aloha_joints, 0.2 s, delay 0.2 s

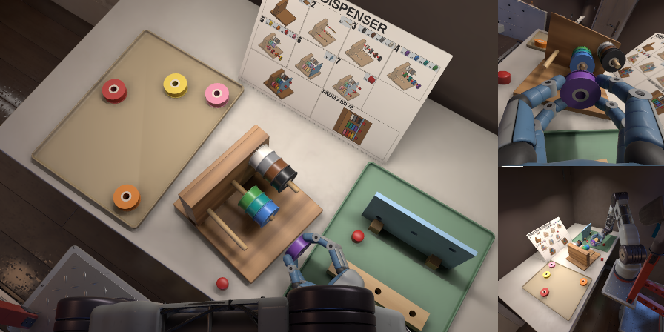R joints 56 52 108 48 94 -98, 659 -196 90, 25 95 -17, 91 -17 38, 41, tips 19 -29 146, 18 28 146, -18 27 146, -18 -28 146. Torso joints 342. Base. Camera 414 -245 1124, 30 22 -93, 57 -82 -1
[0.981, 0.904, 1.890, 0.834, 1.634, -1.708, 0.32, 0.019, -0.029, 0.146, 0.018, 0.028, 0.146, -0.018, 0.027, 0.146, -0.018, -0.028, 0.146, 0.342, 0.000, 0.000, 0.000]

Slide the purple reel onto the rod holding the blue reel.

[0.949, 0.892, 1.931, 0.860, 1.612, -1.723, 0.20, 0.019, -0.016, 0.142, 0.018, 0.010, 0.141, -0.018, 0.008, 0.141, -0.018, -0.009, 0.141, 0.342, 0.000, 0.000, 0.000]
